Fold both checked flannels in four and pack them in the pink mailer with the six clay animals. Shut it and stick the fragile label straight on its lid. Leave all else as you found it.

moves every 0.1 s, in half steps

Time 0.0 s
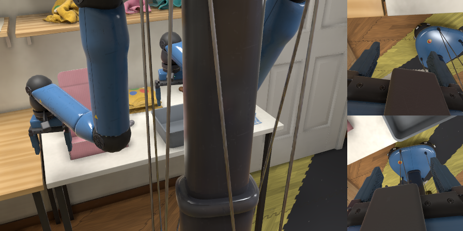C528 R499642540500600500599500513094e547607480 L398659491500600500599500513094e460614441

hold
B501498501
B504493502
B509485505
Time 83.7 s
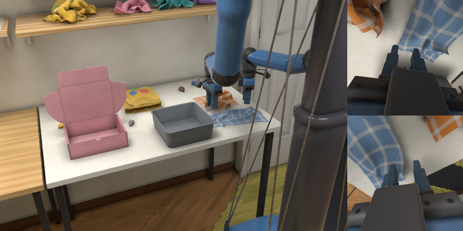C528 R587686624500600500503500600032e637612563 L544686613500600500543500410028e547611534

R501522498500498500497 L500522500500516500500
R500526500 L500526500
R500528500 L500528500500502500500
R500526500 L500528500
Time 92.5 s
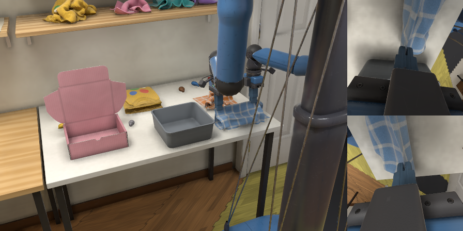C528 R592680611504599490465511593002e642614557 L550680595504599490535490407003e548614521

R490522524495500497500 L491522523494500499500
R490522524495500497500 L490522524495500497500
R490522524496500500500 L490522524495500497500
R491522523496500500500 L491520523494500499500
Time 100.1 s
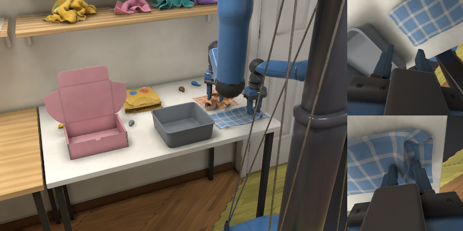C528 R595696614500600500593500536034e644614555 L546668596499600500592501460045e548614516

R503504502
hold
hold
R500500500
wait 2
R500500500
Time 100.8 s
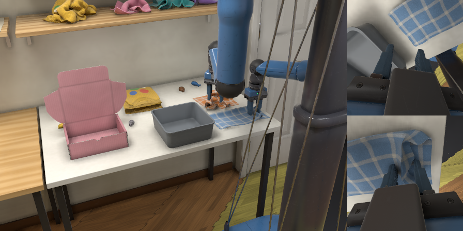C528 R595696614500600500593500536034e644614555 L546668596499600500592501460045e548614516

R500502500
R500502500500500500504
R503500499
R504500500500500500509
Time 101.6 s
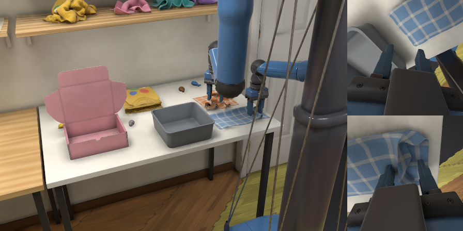C528 R597697614500600500593500536052e644614555 L546668596499600500592501460045e548614516

R503500502
R504502500
R504502500
R502500501
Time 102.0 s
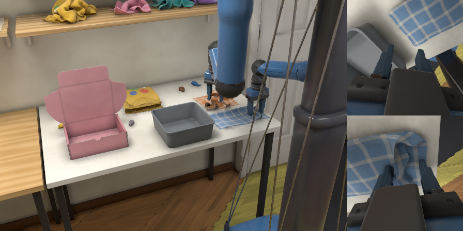C528 R597697615500600500593500536052e644614555 L546668596499600500592501460045e548614516

hold
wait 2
R500496500
R500490500
R501482498501502498500
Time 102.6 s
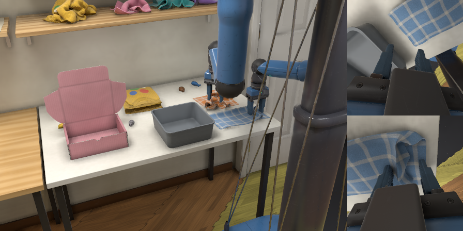C528 R597696615500600500593500536052e645614555 L546668596499600500592501460045e548614516

R501474498
R500468496
R501462491
R502458485
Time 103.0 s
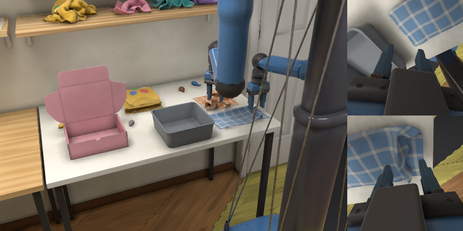C528 R598688613500600500594499535052e646614552 L546668596499600500592501460045e548614516

R504458481
R505464484
R504472486
R502484492
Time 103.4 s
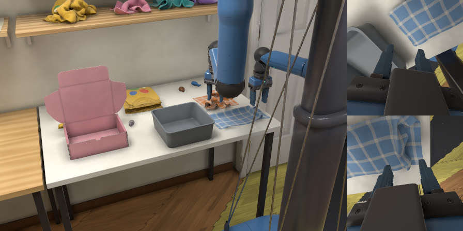C528 R598681610500600500593499536052e649614549 L546668596499600500592501460045e548614516

hold
hold
R487504511500500500492
R472508523500500500478
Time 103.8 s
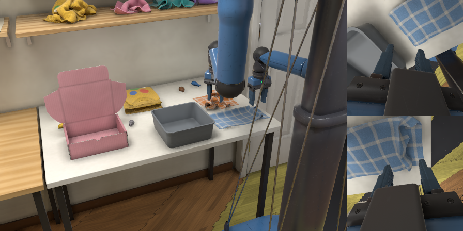C528 R596681611501600500593499535052e648614550 L546668596499600500592501460045e548614516

R462510533
R456512539500498500464 L500500500
R459514539
R466516531499500502470
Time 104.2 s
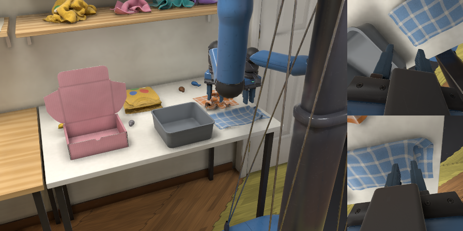C528 R588684619501600500593499536015e640613559 L546668596499600500592501460045e548614516

R475518523
R484518516
R490520508
R495522504
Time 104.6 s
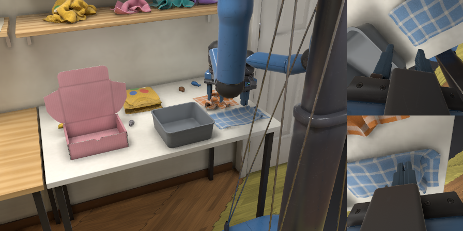C528 R584689622500600499593500536003e636612564 L546668596499600500592501460045e547614516

R497524505
R497524505
R499524502
R499522502
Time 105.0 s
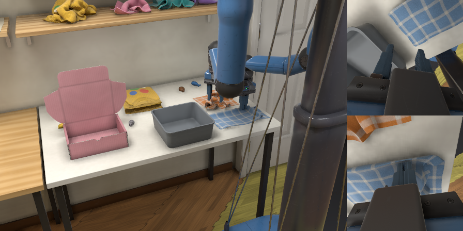C528 R584695623500600499593500536003e634612566 L546668596499600500592501460045e548614516

R499518502
R500512500
R500506500
R500502500
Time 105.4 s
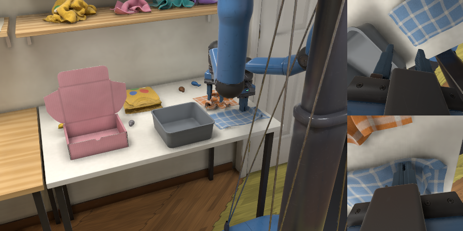C528 R584697624500600500593500536003e633611567 L546668596499600500592501460045e547614516

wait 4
R500500500500500500506
R500502500
R504502500500500500511
R506500501
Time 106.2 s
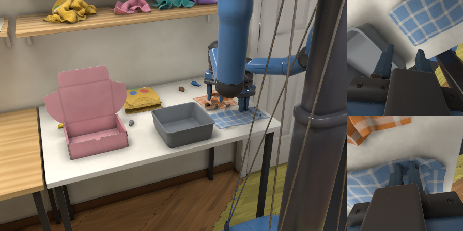C528 R584697624500600500593500536014e633611567 L546668596499600500592501460045e547614516

R506500501500500500504
R503500502
R503500502500500500505
R505502503
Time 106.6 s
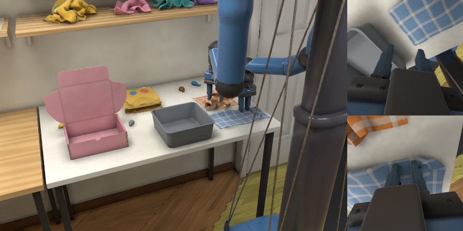C528 R585697624500600500593500536023e634611567 L546668596499600500592501460045e547614516

R506502501500500500506
R506502501
R506502501500500500505
R508502502
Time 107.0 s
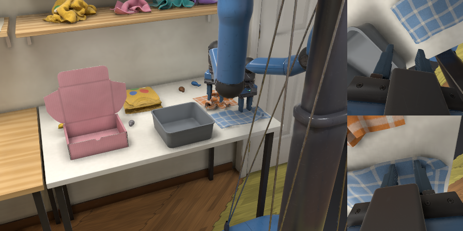C528 R586698624500600500593500536034e634611567 L546668596499600500592501460045e547614516

R508500502500500500505
R506500501
R505500503500500500505
R505502503
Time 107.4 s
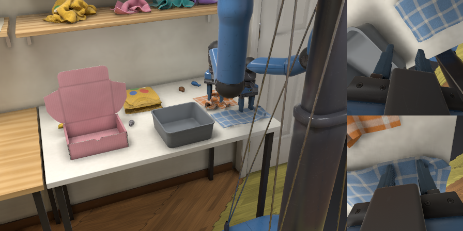C528 R588697625500600500593500536044e635612566 L546668596499600500592501460045e547614516

R506502501
R504502500
hold
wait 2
L503506506500508500497
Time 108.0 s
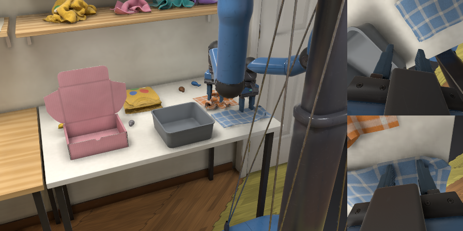C528 R588698625500600500593500536044e635612566 L546668596499600500592501460045e547614516

L507514516500518500500
L511522525500526500500
L512526530500532500500
L513528529498534499500
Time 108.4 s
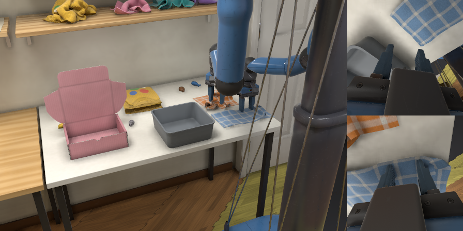C528 R588698625500600500593500536044e635612566 L548673600499600500582500443045e548614521

L512528528501534498500
R501500498 L511528525501534498480
R501500498501500498500 L508528521500534500473
L508526518500534500500
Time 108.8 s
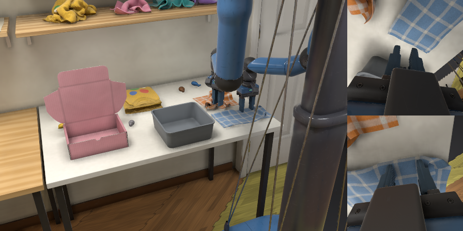C528 R588697625500600500593500536044e635612566 L551679606500600499565500424015e548613527

R500500500 L507526516501536498495
L506524513501536498500
L503524506500532500500
L502526504500520500500
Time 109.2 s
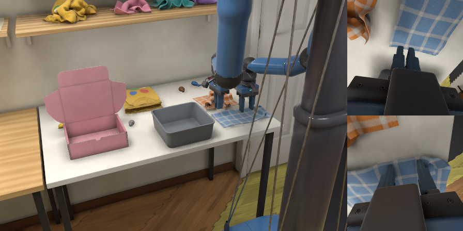C528 R588697625500600500593500536044e635612566 L552685609500600499542499409009e548612531

R500498500 L501524503500508500500
L501524503502504501500
L502524501
L502524501500502500500
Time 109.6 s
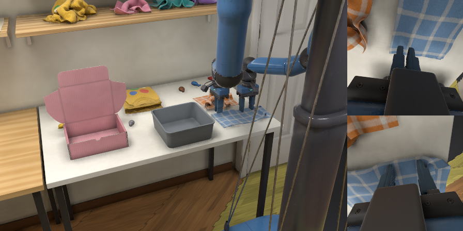C528 R588697625500600500593500536044e635612566 L552691609500600500538500407009e549612532

L500522500
L500520500
R500498500 L500518500500502500500
L499514502
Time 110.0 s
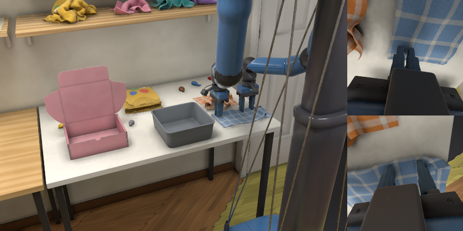C528 R588697625500600500593500536044e635612566 L552695610500600499536499407009e549611534

L500510500
hold
hold
hold
L500500500
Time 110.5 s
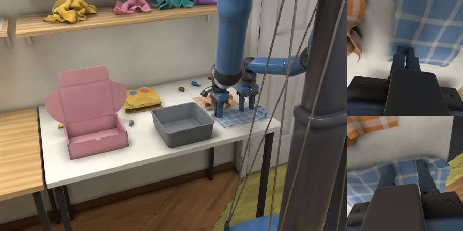C528 R588697625500600500593500536044e635612566 L552697610500600499536499407009e549611535

L500502500
L500504500
hold
L498500499
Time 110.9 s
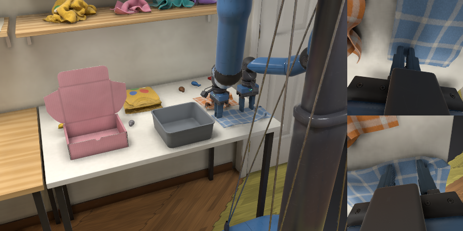C528 R588697625500600500593500536044e635612566 L552697610500600499536499407009e549611535

L493502496
L491504495
L490504497
L490504494
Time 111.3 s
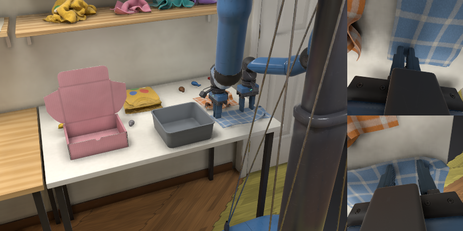C528 R588697625500600500593500536044e635612566 L550697609500600500536500407009e548611535

L488504493
L488504493
L488504493
L488504493
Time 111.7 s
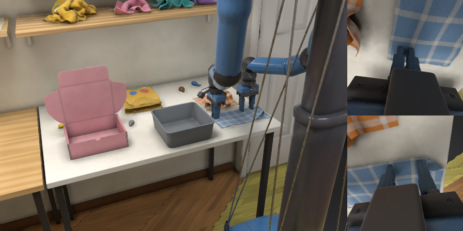C528 R588697625500600500593500536044e635612566 L548697608500600500536500407009e548611533

L490506494
L490504494
L488504493
L489506496
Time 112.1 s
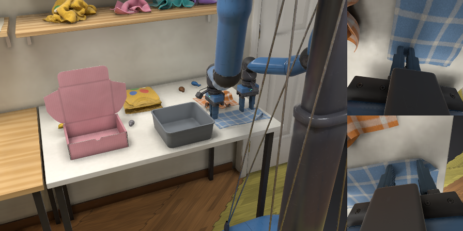C528 R588697625500600500593500536044e635612566 L546697607500600500536500407009e547612532

L489506496
L488504493
L488504493
L490504494
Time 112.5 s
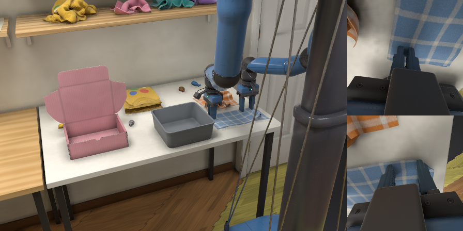C528 R588697625500600500593500536044e635612566 L544697607500600500536500407009e547612532

L490504494
L488506493
L488504493
L491504495
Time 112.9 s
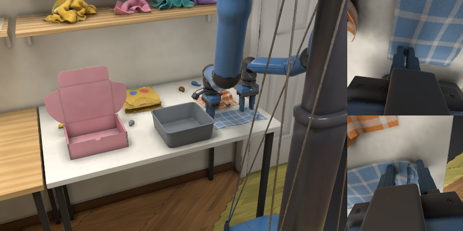C528 R588697625500600500593500536044e635612566 L542697606500600500536500407009e546612531

hold
hold
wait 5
R500488500500500500497
R500476500499500502500
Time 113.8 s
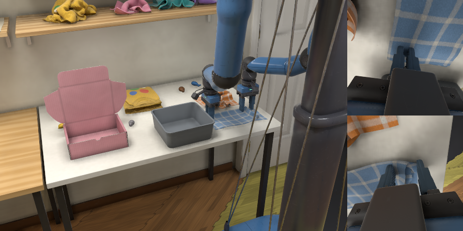C528 R588696625500600500593500536044e635612566 L541697606500600499536500407009e546612531

R500470500
R498470499499500502500
R497480494499500502497
R496492486499500502495
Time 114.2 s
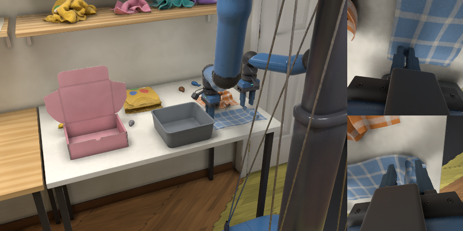C528 R588690624499600500593501536038e637612564 L541697606500600499536500407009e546612531

R496500475499500502500
R495500469499500502500
R496500475
R498502483499500502500 L498506499
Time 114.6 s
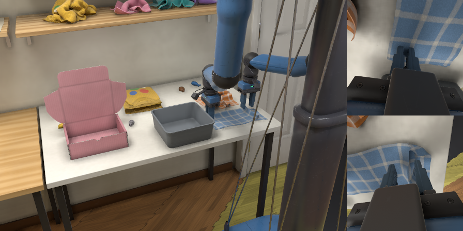C528 R588690619498600499593503536036e639613560 L541697606500600499536500407009e546612531

R499504490
R498508496500500500497
R498514499500500500497
R500518500
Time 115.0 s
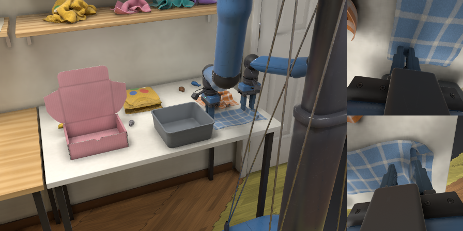C528 R587692617497600499593503536034e640613560 L541697606500600500536500407009e546612531

R500518500
R499518502
R499516502
R499512502
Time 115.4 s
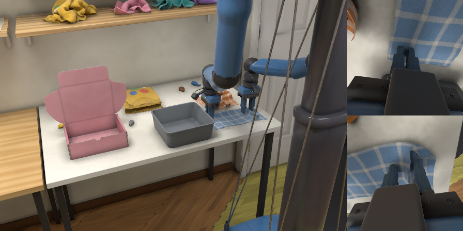C528 R587696617497600499593503536033e639613561 L541697606500600500536500407009e546612531

R500506500
hold
hold
hold
R496500500
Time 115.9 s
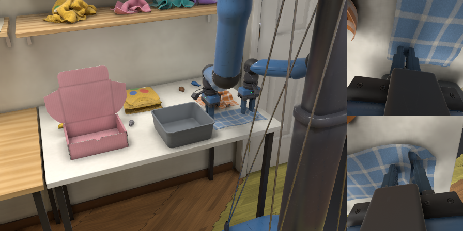C528 R587697617497600499593503536033e639613561 L541697606500600500536500407009e546612531

R492500498
hold
hold
R499502502
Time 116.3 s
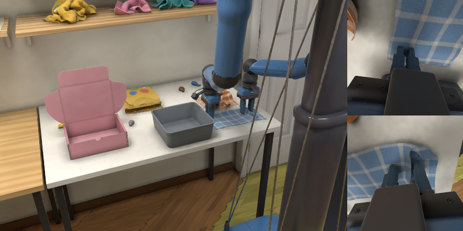C528 R587697617497600499593503536033e639613561 L541697606500600500536500407009e546612531

hold
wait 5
R500502500
hold
hold
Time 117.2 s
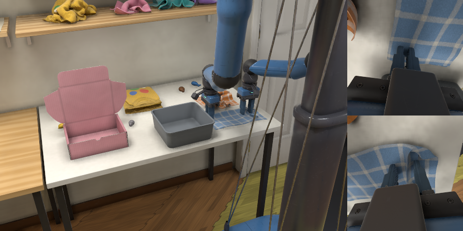C528 R587697617497600499593503536033e638613561 L541697606500600500536500407009e546612531

R499502502500500500506
R502502501
R503500502500500500511
R505502503
R505502503500500500504
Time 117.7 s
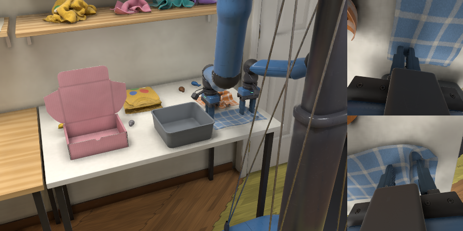C528 R587697618497600499593503536044e639613561 L541697606500600500536500407009e546612531

R506502501
R506502501500500500505
R503502502
R503504502498500499505
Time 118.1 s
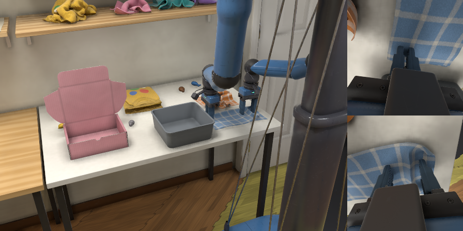C528 R588697618497600499593503536052e639613561 L541697606500600500536500407009e546612531

R505504503
R507504504500500500505
R508502502
R506504501500500500505
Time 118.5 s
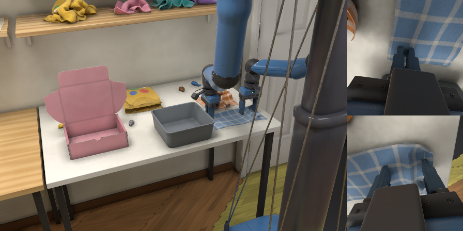C528 R589697618497600499593503536062e639613561 L541697606500600500536500407009e546612531

R505504503
R505504503500500500506
R505502503
R505502503
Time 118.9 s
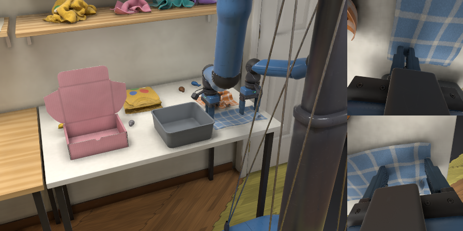C528 R590697619497600499593503536072e640613560 L541697606500600500536500407009e546612531

R503502502
hold
hold
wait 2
R500494500 L499496497
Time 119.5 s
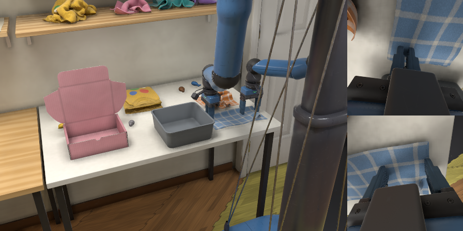C528 R591697619497600499593503536072e640613560 L541697605500600499536500407009e546612531

R500484500499500497500 L501486498
R499474502 L502476501
R499468502502498497497 L502470501501500498505
R501466503502488497500 L503468499501490498500
